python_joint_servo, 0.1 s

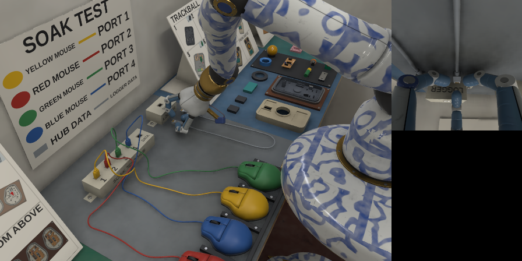R joints -20 60 -37 116 -48 -40 -6, 584 -76 15, 56 4 -83, 33 91 26, 25, tips 0 -21 133, 18 10 133, -17 10 132. Torso joints 586. Base. Camera 131 616 675, 37 -66 -65, -87 -49 0
arm.servo_j([-0.342, 1.049, -0.653, 2.023, -0.838, -0.699, -0.106])
arm.gripper.move(0.025)
arm.move_thumb(0.000, -0.021, 0.133)
arm.move_index(0.018, 0.010, 0.133)
arm.move_middle(-0.017, 0.010, 0.132)
torso.move(0.586)
base.move(0.000, 0.000, 0.000)

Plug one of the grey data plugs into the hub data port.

arm.servo_j([-0.342, 1.063, -0.649, 2.019, -0.822, -0.704, -0.113])
